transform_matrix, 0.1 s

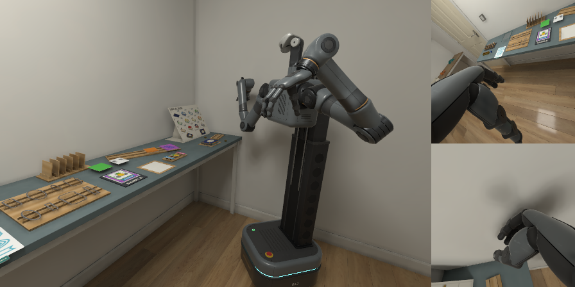R 100 -687 1129, 51 -58 -63, -85 -43 -29, 21, tips 17 28 124, 25 66 125, 6 66 125, -13 40 67. L 386 468 1176, 0 0 -100, -100 0 0, 96, tips 17 13 122, 29 -106 123, 6 -107 125, -18 -107 121. Base. Camera 764 1084 1257, -25 -93 -27, -97 25 3
right matrix: 0.099 -0.855 0.510 0.100 -0.690 -0.428 -0.583 -0.687 0.717 -0.294 -0.632 1.129; gripper: 0.021; thumb: 0.017 0.028 0.124; index: 0.025 0.066 0.125; middle: 0.006 0.066 0.125; ring: -0.013 0.040 0.067
left matrix: 0.000 -1.000 0.000 0.386 -1.000 0.000 -0.001 0.468 0.001 0.000 -1.000 1.176; gripper: 0.096; thumb: 0.017 0.013 0.122; index: 0.029 -0.106 0.123; middle: 0.006 -0.107 0.125; ring: -0.018 -0.107 0.121
base: 0.000 0.000 0.000

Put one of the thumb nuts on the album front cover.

right matrix: 0.336 -0.761 0.555 0.135 -0.603 -0.626 -0.494 -0.685 0.724 -0.169 -0.669 1.142
left matrix: 0.000 -1.000 0.000 0.386 -1.000 0.000 0.000 0.468 0.000 0.000 -1.000 1.175
